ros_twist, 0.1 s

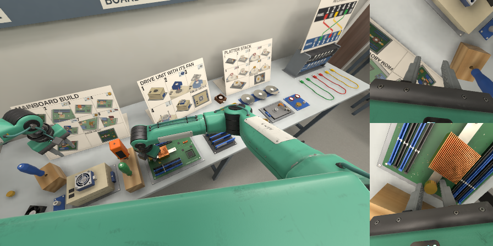R 427 124 899, 1 -1 -100, -49 -87 0, 33. L 467 478 1000, -1 1 -100, -75 66 1, 42. Base. Camera 128 -6 1582, 58 -8 -81, -13 -99 0

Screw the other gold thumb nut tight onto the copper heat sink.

right_twist: {linear: {x: -0.002, y: 0.002, z: -0.004}, angular: {x: -0.04, y: -0.04, z: 2.07}}
right_gripper: {position: 0.033}
left_twist: {linear: {x: 0.000, y: 0.000, z: 0.000}, angular: {x: 0.00, y: 0.00, z: 0.00}}
left_gripper: {position: 0.042}
cmd_vel: {linear: {x: 0.000, y: 0.000}, angular: {z: 0.00}}
